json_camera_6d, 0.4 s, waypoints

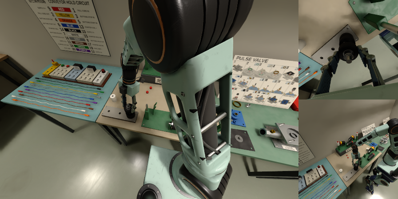R -125 44 617, -14 74 66, 81 47 -35, 58. Base. Camera 657, 0 -59 -80
{"arm": {"position": [-0.125, 0.044, 0.617], "rotation": [0.573, -0.484, 0.661, 0.807, 0.473, -0.353], "gripper": 0.058}, "base": [0.000, 0.000, 0.000]}

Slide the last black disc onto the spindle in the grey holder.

{"arm": {"position": [-0.125, 0.061, 0.641], "rotation": [0.574, -0.484, 0.660, 0.807, 0.474, -0.353], "gripper": 0.049}, "base": [0.000, 0.000, 0.000]}
